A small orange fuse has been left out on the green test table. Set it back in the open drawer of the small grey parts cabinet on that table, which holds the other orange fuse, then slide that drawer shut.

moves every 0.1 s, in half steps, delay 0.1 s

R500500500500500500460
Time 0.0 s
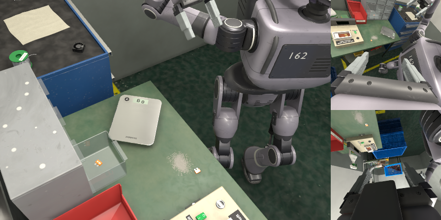C551 R535625420545565439580501560094e500649492 L636623379421559516504479598094e722643395

R501514487500498506460
R504538467499494513460
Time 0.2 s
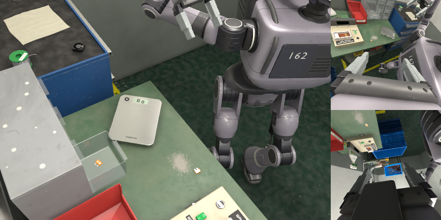C551 R535625420545565439580501560094e500649492 L636623379421559516504479598094e722643395

R506556452496490524500
R507562448496484538463
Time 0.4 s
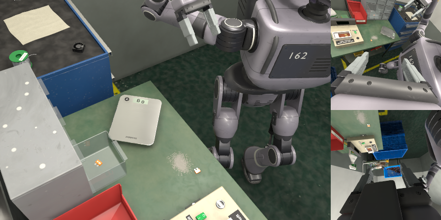C551 R536631416542568440578507562064e500650491 L636623379421559516504479598094e722643395

R507564448495480547500
R506566446497478548500
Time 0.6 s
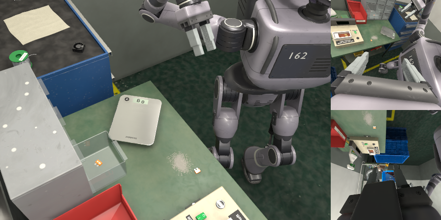C551 R537637410535573441571520567042e498650488 L636623379421559516504479598094e722643395

R506568446500476548500
R506568446501474547500
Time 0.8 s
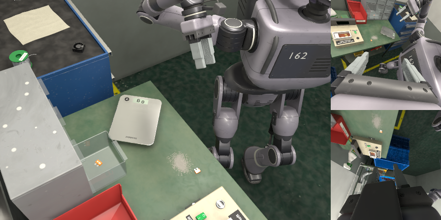C551 R538645404526578443560533573042e496649484 L636623379421559516504479598094e722643395

R505566448504474547500
R506566449505474545500
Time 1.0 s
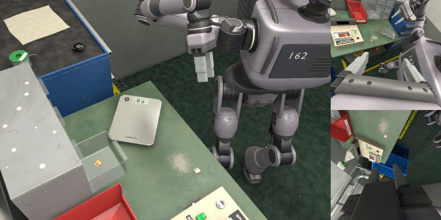C551 R538652398517583446546542579042e494647479 L636623379421559516504479598094e722643395

R506568449507474544500
R505570451510472544500
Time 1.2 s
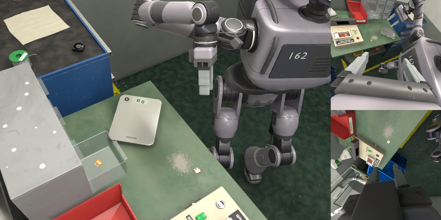C551 R539660393508586450530546583042e491644470 L636623379421559516504479598094e722643395

R503570452512472544500
R503570452514470543500
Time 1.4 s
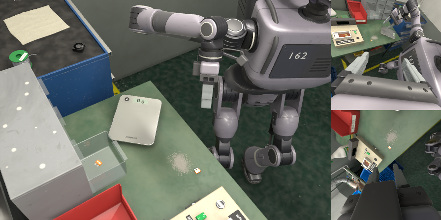C551 R540668387499589454513546588042e489644460 L636623379421559516504479598094e722643395

R502570453517470540500
R500570455518470538500
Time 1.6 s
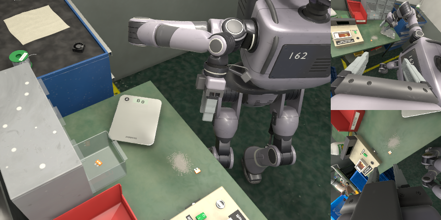C551 R540675382490590458495542591042e489646448 L636623379421559516504479598094e722643395

R500572455521470538500
R500574458521470538500
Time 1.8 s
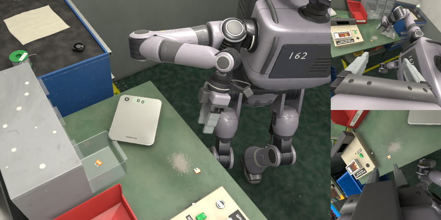C551 R540683377481591463479533592042e491651436 L636623379421559516504479598094e722643395

R499576462524470536500e533540428
R496576465525472534500e533536439
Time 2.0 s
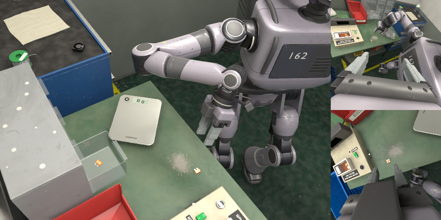C551 R541692373472591468465521591042e494657427 L636623379421559516504479598094e722643395

R496574467521478527500e526532455
R494576475514484517500e519530476
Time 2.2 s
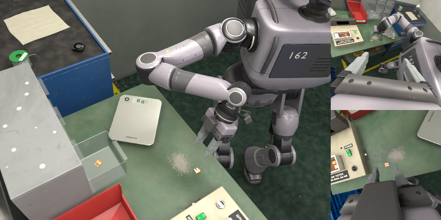C551 R540700369464589474454507588042e497661420 L636623379421559516504479598094e722643395

R492564480507492510500
R493552487503498503500
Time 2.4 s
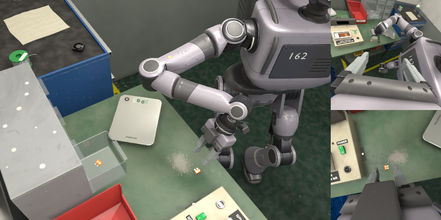C551 R539708366460588476449501586042e499664417 L636623379421559516504479598094e722643395

R496532493
R499514499
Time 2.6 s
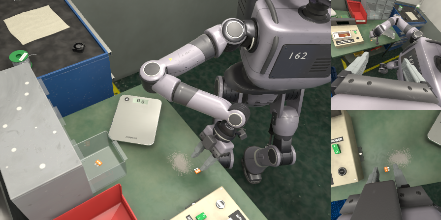C551 R539713365459588476449499586042e500666417 L636623379421559516504479598094e722643395

hold
hold
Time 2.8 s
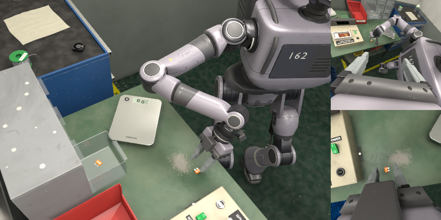C551 R539714365460588476449500586042e500666417 L636623379421559516504479598094e722643395

R497502500
R490524493500496500500
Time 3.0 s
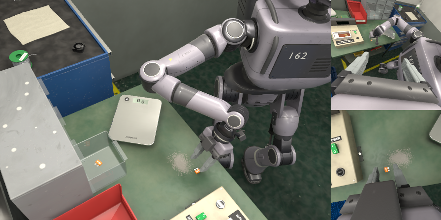C551 R539714365460588476449500586042e500666417 L636623379421559517504479598094e722643395

R483548489500492500500
R485556490500492500500
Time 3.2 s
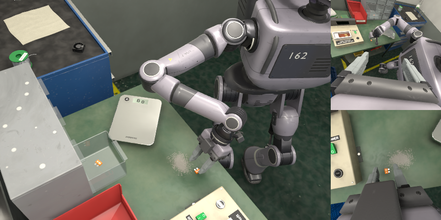C551 R537718364460588475447500585042e500667418 L636623379421559517504479598094e722643395

R492550494500494500500
R497540497
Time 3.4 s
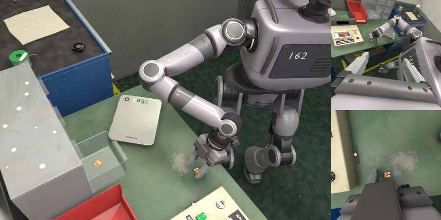C551 R536724363461588474445500583042e499668419 L636623379421559517504479598094e722643395

R499528499
R499524501
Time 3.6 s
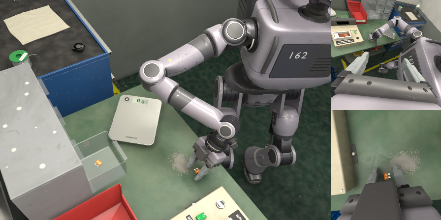C551 R536726363461588473444500583042e499669420 L636623380421559516505479598094e722643395

hold
hold
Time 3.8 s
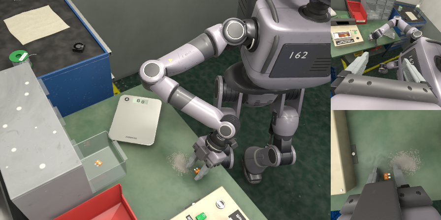C551 R536726363461588473444501583042e499669420 L636623380421559516505479598094e722643395

hold
R503512503
R506500506
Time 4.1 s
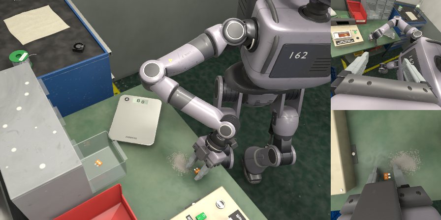C551 R536726363461588473444501583042e499669420 L636623380421559516505479598094e722643395

R510500507
R513502507
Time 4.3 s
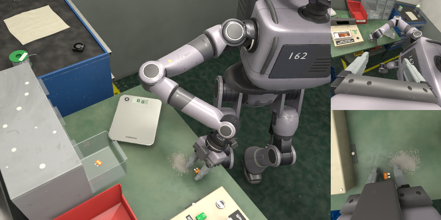C551 R536726363461588474444500583042e499669420 L635624379421559517504479598094e722643395

R508502506
hold
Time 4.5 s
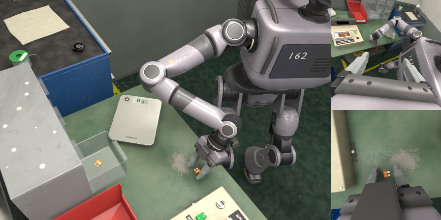C551 R537726364461588474444500583042e500669419 L636623379421559516504479598094e722643395

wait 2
R503502503501498499470
R506500503
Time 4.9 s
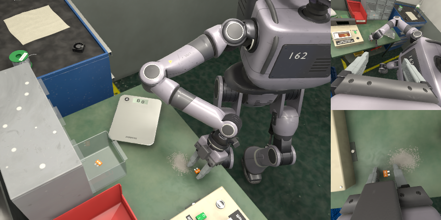C551 R537726364461588474444500583042e500669419 L636623379421559517505479598094e722643395

R506500503500500500500
hold
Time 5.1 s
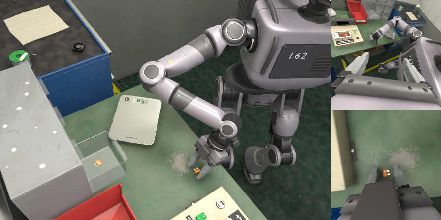C551 R538726364461588474444500583042e500669419 L636623379421559517504479598094e722643395

hold
R499500501
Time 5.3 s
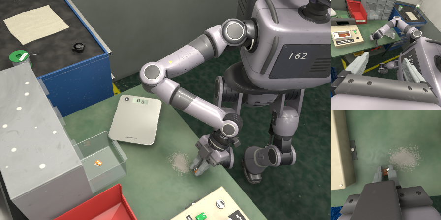C551 R538726364461588473444500583018e500669419 L636623379421559517504479598094e722643395

hold
R500500500500500500493
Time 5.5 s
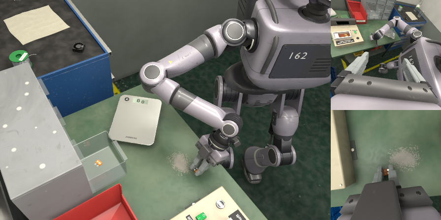C551 R538726365461588473444500583018e500669419 L636623379421559517504479598094e722643395

R500500500500500500504
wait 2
R499478499
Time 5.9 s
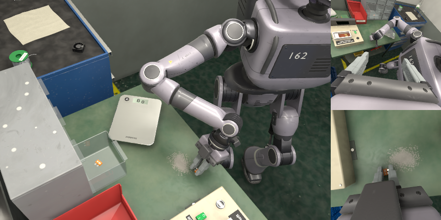C551 R538726365461588473444500583018e500669419 L636623379421559517504479598094e722643395

R496452499
R489426500
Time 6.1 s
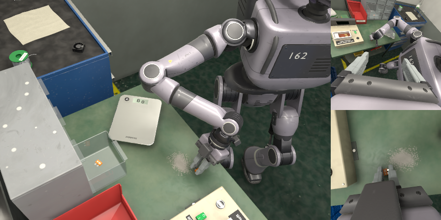C551 R538722364461588473444500583018e499669419 L636623379421559517504479598094e722643395

R482410498
R466402497
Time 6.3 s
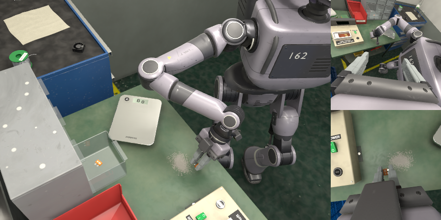C551 R536714364461588473444500583018e498666420 L636623379421559517504479598094e722643395

R452402494
R438410494
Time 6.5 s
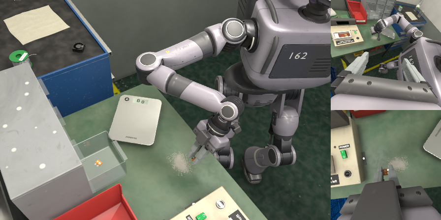C551 R532703364461588473444500583018e497662421 L636623379421559517505479598094e722643395

R425420492500502503500
R417430490
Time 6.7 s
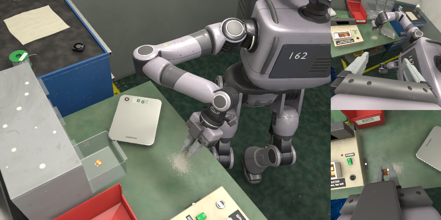C551 R525693363461588474444500583018e494657425 L636623379421559517505479598094e722643395

R411438490499502501500
R404448491
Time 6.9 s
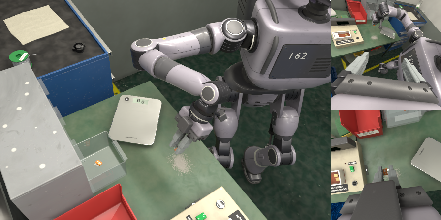C551 R515686362460588474445500584018e493654429 L636623379421559517505479598094e722643395

R400454489499502501500
R397458487
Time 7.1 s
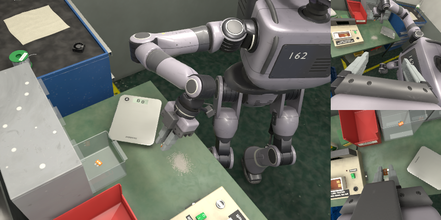C551 R505680361459588474446500584018e491652434 L636623379421559517504479598094e722643395

R397464487497500503500
R397468487
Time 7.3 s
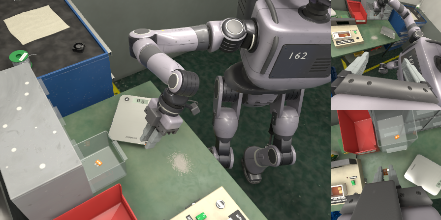C551 R493676359459587474446500584018e490650437 L636623379421559517504479598094e722643395

R400474487
R411486487
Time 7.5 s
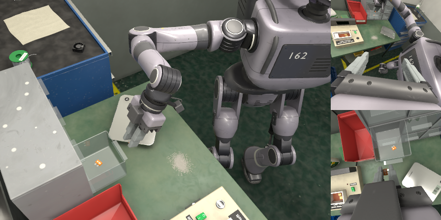C551 R482672358459587473446500584018e490649439 L636623379421559516504479598094e722643395

R424496485499502501500
R445508487
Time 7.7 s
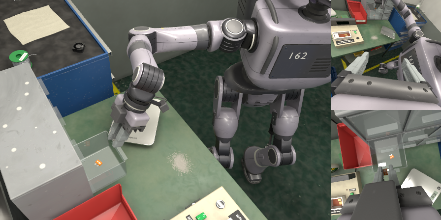C551 R472671357458587473446500584018e490649439 L636623379421559516504479598094e722643395

R465518487
R482514493
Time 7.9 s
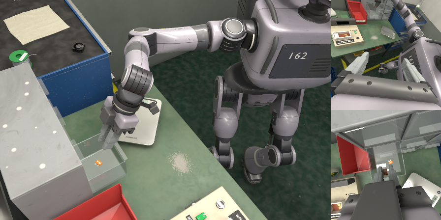C551 R467672355458587473447500585018e490650438 L636623379421559516504479598094e722643395

hold
R500500500
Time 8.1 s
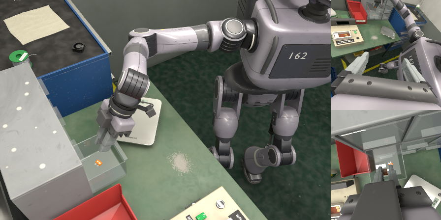C551 R465674355458587473447500585018e490650438 L636623379421559516504479598094e722643395

hold
R499504499
R490520493
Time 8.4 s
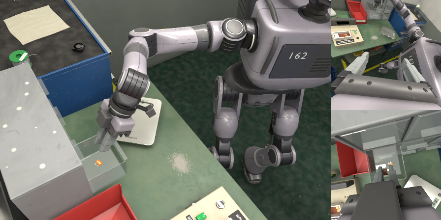C551 R465674355458586473447500585018e490650438 L636623379421559516504479598094e722643395

R480540486
R472558480500498500500
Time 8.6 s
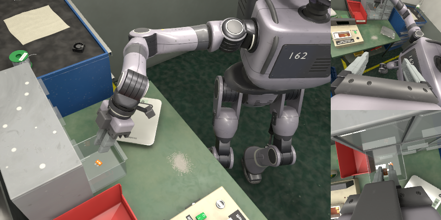C551 R464675354458587473447500585018e490650438 L636623379421559516504479598094e722643395

R466566477
R468564479
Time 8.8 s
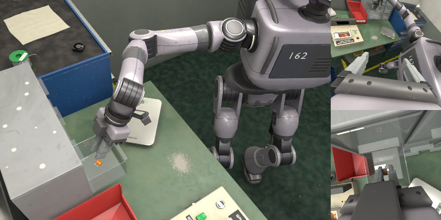C551 R461681352458587473446500584018e490651437 L636623379421559516504479598094e722643395

R470556481
R475546486
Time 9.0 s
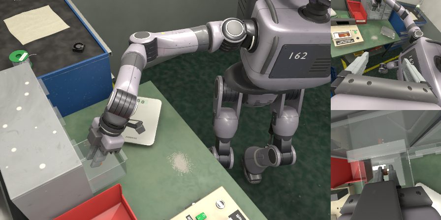C551 R458689350458587473446500584018e491653435 L636623379421559516504479598094e722643395

R482538487
R489530491
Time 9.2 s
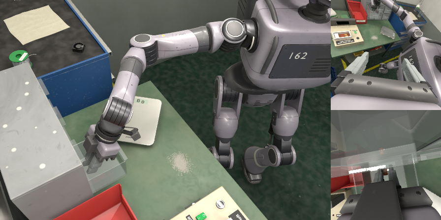C551 R455694348458587473446500584018e491654434 L636623379421559516504479598094e722643395

R493522496
hold
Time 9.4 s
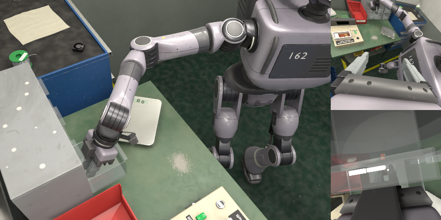C551 R453697347458587473446500584018e492655432 L636623379421559516504479598094e722643395

R500504500
hold
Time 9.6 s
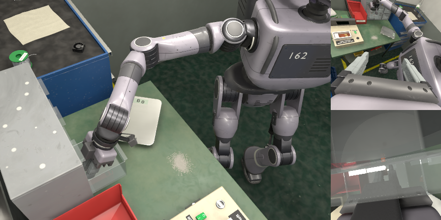C551 R453698347458586473446500584018e492655432 L636623379421559516504479598094e722643395

hold
R500504500500500500510
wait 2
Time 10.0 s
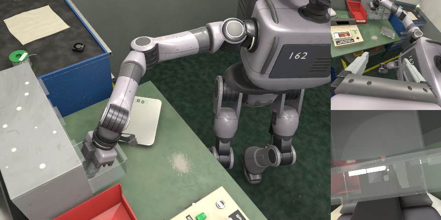C551 R453698347457586473446500584018e492655432 L636623379421559516504479598094e722643395

hold
hold
